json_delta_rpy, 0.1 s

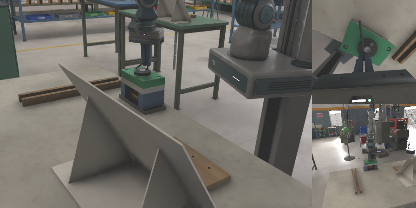R 467 28 974, -5 -6 -100, 81 -58 -1, 4. Base. Camera 704 1088 1294, -23 -89 -40, -97 24 3

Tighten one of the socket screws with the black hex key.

{"arm": {"position": {"x": -0.7, "y": -0.8, "z": 0.1}, "rotation": {"roll": 0.8, "pitch": -0.6, "yaw": -7.0}, "grip": 0.00}}
